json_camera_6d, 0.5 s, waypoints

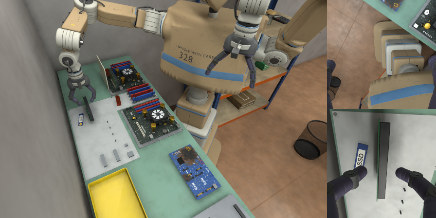R -375 -38 912, -3 71 71, 88 -32 35, 39, tips 0 -28 146, 0 28 146. L 220 -104 631, -3 70 71, -89 -34 30, 126, tips 0 75 146, 0 -74 147. Base. Camera 719, 3 -70 -71
{"right": {"position": [-0.375, -0.038, 0.912], "rotation": [-0.471, -0.631, 0.616, 0.882, -0.317, 0.350], "gripper": 0.039, "thumb": [0.000, -0.028, 0.146], "index": [0.000, 0.028, 0.146]}, "left": {"position": [0.220, -0.104, 0.631], "rotation": [-0.451, 0.623, -0.638, -0.892, -0.338, 0.300], "gripper": 0.126, "thumb": [0.000, 0.075, 0.146], "index": [0.000, -0.074, 0.147]}, "base": [0.000, 0.000, 0.000]}

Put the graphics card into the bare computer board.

{"right": {"position": [-0.374, -0.015, 0.933], "rotation": [-0.471, -0.632, 0.615, 0.881, -0.312, 0.355], "gripper": 0.039, "thumb": [0.000, -0.028, 0.146], "index": [0.000, 0.028, 0.146]}, "left": {"position": [0.219, -0.104, 0.631], "rotation": [-0.452, 0.624, -0.638, -0.892, -0.339, 0.300], "gripper": 0.126, "thumb": [0.000, 0.075, 0.146], "index": [0.000, -0.074, 0.147]}, "base": [0.000, 0.000, 0.000]}
